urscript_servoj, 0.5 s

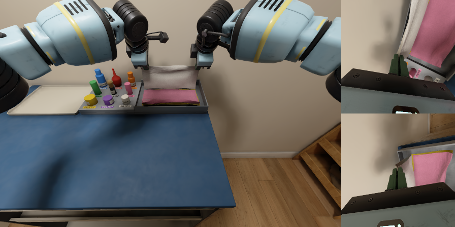R joints 137 16 -100 64 -100 69 -39, 742 -115 143, 56 0 -83, -83 0 -56, 2. L joints 134 15 -94 62 76 -72 -40, 744 102 143, 55 -1 -83, -83 0 -55, 2. Torso joints 335. Base. Head 0 45. Camera 219 0 388, 71 0 -71, 0 -100 0
servoj([2.3971, 0.2843, -1.7459, 1.1115, -1.7443, 1.2009, -0.6806]) # right
rq_move(249) # right
servoj([2.3434, 0.2553, -1.6437, 1.0741, 1.3319, -1.2529, -0.6992]) # left
rq_move(249) # left
set_torso([0.335])
set_base([0.000, 0.000, 0.0000])
set_head([-0.0013, 0.7858])

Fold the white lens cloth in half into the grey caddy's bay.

servoj([2.4195, 0.3774, -1.8121, 1.3672, -1.8336, 1.1561, -0.4845]) # right
rq_move(255) # right
servoj([2.3359, 0.3590, -1.6785, 1.3379, 1.2346, -1.2343, -0.5111]) # left
rq_move(255) # left
